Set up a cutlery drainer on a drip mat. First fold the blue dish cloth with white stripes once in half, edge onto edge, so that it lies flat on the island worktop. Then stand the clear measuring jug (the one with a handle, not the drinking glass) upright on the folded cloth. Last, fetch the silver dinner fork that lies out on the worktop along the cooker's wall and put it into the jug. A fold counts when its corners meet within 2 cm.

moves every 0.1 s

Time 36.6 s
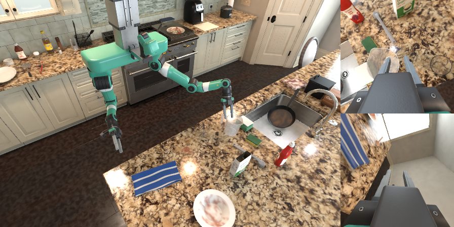C543 R427736422537510408472407478034e389735538 L608746500516586452402507480038e543706545

hold
L500505500
L501511499500500500497
L501520499
L501525499499500499500
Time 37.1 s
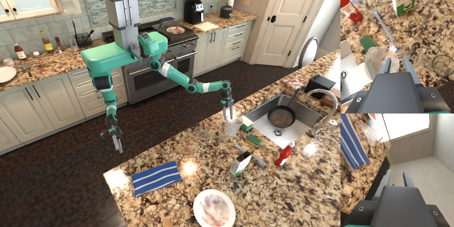C543 R427736422537510408472407478034e389735538 L609751500516586451402506480035e542706546

L500526500499500499497
L500523500499500499495
L500517500
L500512500
hold
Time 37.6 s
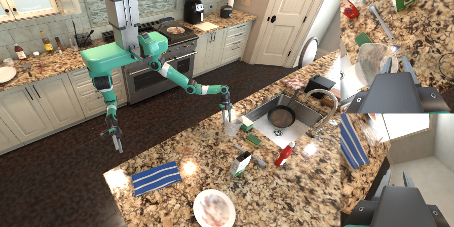C543 R427736422537510408472407478034e389735538 L609759500516585450402507480030e541709546

L500503500
hold
L500500500500500500492
hold
hold
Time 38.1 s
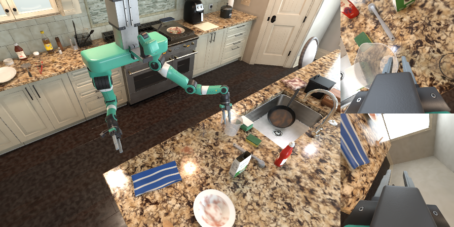C543 R427736422537510408472407478034e389735538 L609760500517585450402507480022e541709546

L500500500501500500492
hold
L500500500500500500493
hold
L500500500500500500496
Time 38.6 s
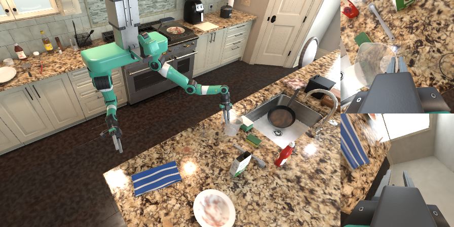C543 R427736422537510408472407478034e389735538 L609760500517585451402507480006e541709546

hold
L500500500500500500497
hold
hold
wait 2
L500493499500501500500
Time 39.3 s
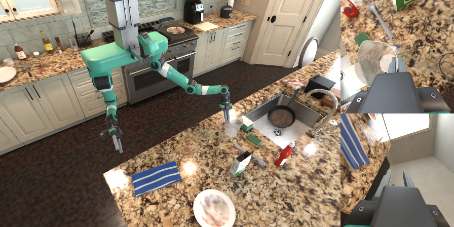C543 R427736422537510408472407478034e389735538 L609760500517585451402507480005e541709546

L500486499
L501475499
L501470500500500500500
L500477500
hold
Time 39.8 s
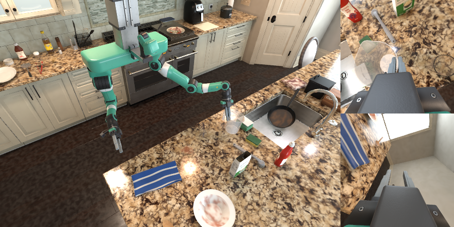C543 R427736422537510408472407478034e389735538 L609750500516586451402507481005e542707546

hold
hold
L501499500
L500498499
L496493493500502499500
L490486484500504499500
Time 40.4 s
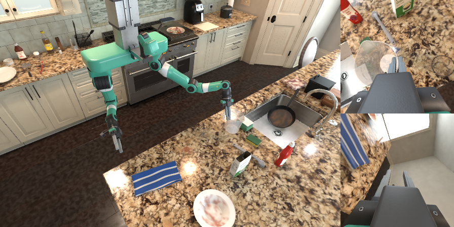C543 R427736422537510408472407478034e389735538 L608748499515586450402507482005e542707545

L482479472500507499500
L475474463500508500500
L469478456500510500500
L466485453500511500500
L464495452500512500500
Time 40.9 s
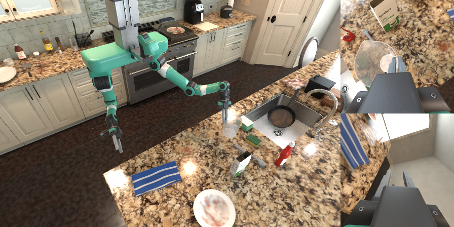C543 R427736422537510408472407478034e389735538 L595740481508586449400508496005e539706537

L463502453500512500500
L462509454500512500500
L461513455499512500500
L460516456499512500500
L459517458500512500500
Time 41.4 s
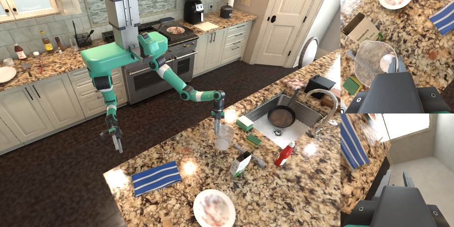C543 R427736422537510408472407478034e389735538 L577745460498586448401507515005e532708526

L458513459500513499500
L456507460500513500500
L453502462500513500500
L451500464500513500500
L449500466500513500500
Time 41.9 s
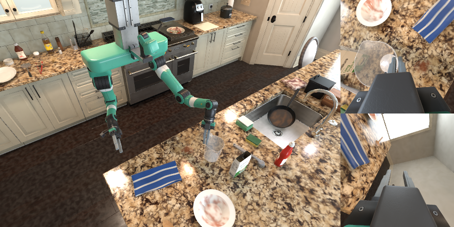C543 R427736422537510408472407478034e389735538 L556748442488586450407507535005e524708516

L448500468499513500500
L447500471499513500500
L445501474500513500500
L444501477500513500500
L443502479500513500500
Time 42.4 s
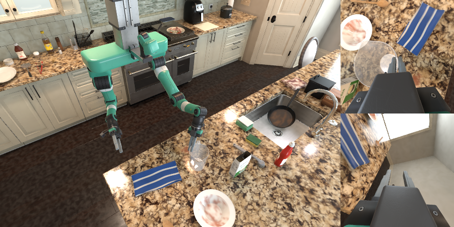C543 R427736422537510408472407478034e389735538 L530748430478586454416507554005e514708508

L442502481500513500500
L441502483500512500500
L441502485499512500500
L441503487499512500500
L440503488500513500500
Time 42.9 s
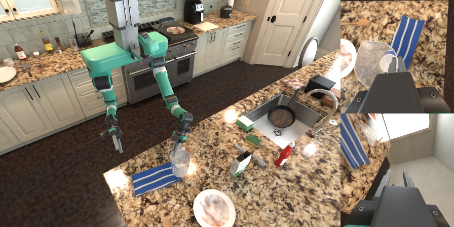C543 R427736422537510408472407478034e389735538 L503749423470586459428508569005e503710503

L440503489500512500500
L440503490500512500500
L440504492500512500500
L442507493500512500500
L448510493499510500500
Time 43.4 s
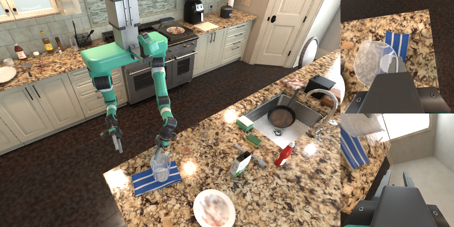C543 R427736422537510408472407478034e389735538 L476752419462586466443507582005e491708498

L465517496499507501500
L484521499
L497519500500501500500
L501512500
hold
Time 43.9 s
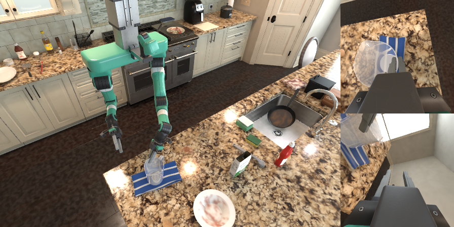C543 R427736422537510408472407478034e389735538 L469759418460586467446507584005e487708497

hold
hold
L500501500500500500525
L500500499500499501527
L500495499
L500487499500500500512
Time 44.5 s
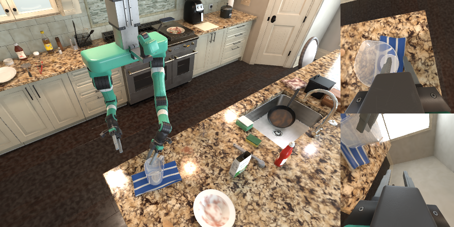C543 R427736422537510408472407478034e389735538 L469758418460585467446507584034e487708497

L500477500
L500469500
L500466500
L500469500
L500480500
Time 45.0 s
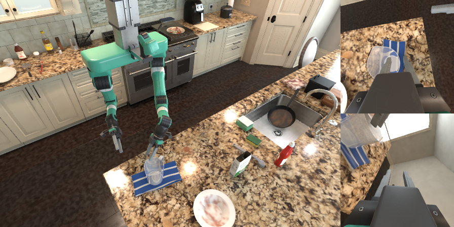C543 R427736422537510408472407478034e389735538 L469745417460586467446508584034e487705496

hold
hold
hold
L513500501500497501500
L528499502500494501500
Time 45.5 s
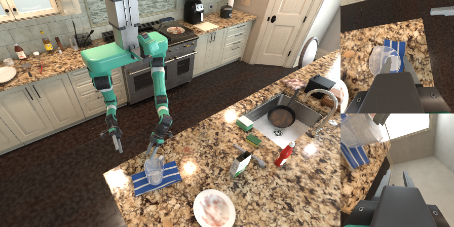C543 R427736422537510408472407478034e389735538 L472744418460585466444507583034e488704496

L548499505500490502500
L561500507501487502500
L569500511501485503500
L571500514501484503500
L571500518500484502500
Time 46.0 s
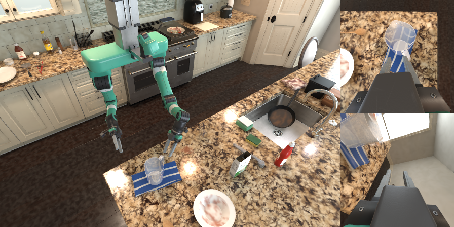C543 R427736422537510408472407478034e389735538 L500743422465584459428504569034e501707500

L570500521500484502500
L568500524500484502500
L568500526500483502503
L566500529500483502500
L565501533500483502500
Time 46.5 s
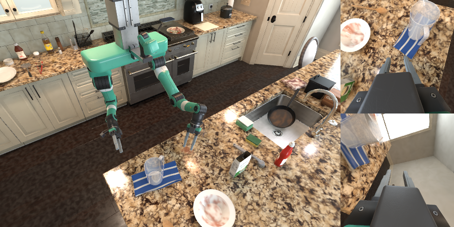C543 R427736422537510408472407478034e389735538 L532743434474583451412501548037e514710510

L563500536500484501500
L562500538499483501500
L560500541499483501500
L558501544499483501500
L556501547499483501500
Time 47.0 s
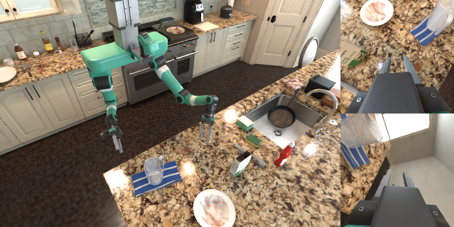C543 R428736422537510408472407478034e389735538 L560743452486581444403499523037e525713522

L554501549499483501500
L551501552500483500500
L549501554500483500500
L547501556499482500500
L544501558499482500500
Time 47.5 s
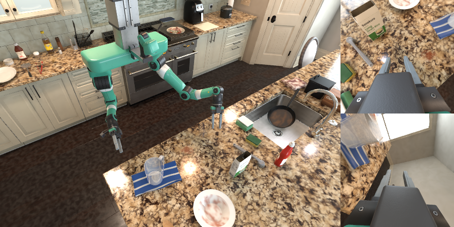C543 R428736422537510408472407478034e389735538 L583744477501580441400498495037e532716536

L541501560499482500500
L539501562499482500500
L536502564499482499500
L533502566499482499500
L529502567499482499500
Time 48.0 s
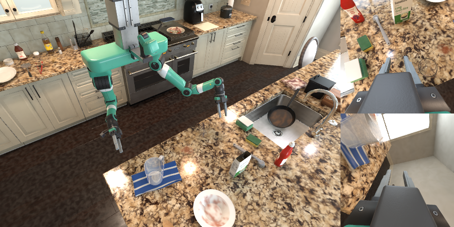C543 R427736422537510408472407478034e389735538 L600744506519579442405498468037e535718551

L526501569500481499500
L522501570500481499500
L519501571500481499500
L516501572499481499500
L513502572499481498500
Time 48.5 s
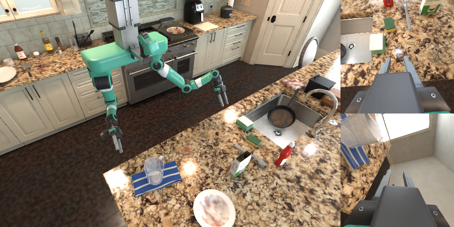C543 R427736422537510408472407478034e389735538 L609745539536578449419499441037e533721565

L509502573500481498500
L506502571500482498500
L503501561500485499500
L501501546500488499500
L500500526
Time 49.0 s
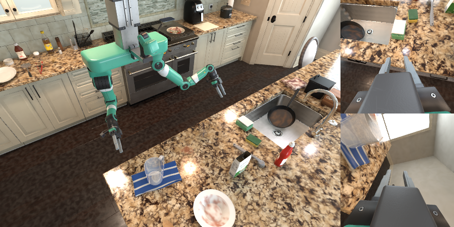C543 R427736422537510408472407478034e389735538 L611745566549577459436500423037e529723577

L500500511
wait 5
L500500499
hold
L500500499
hold
hold
hold
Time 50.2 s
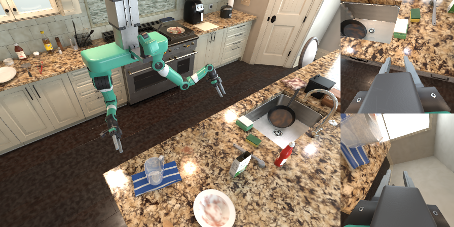C543 R427736422537510408472407478034e389735538 L611745567550577459437500423037e529723577

B497502503
B493504507
B489507511
B485510514
B481512517
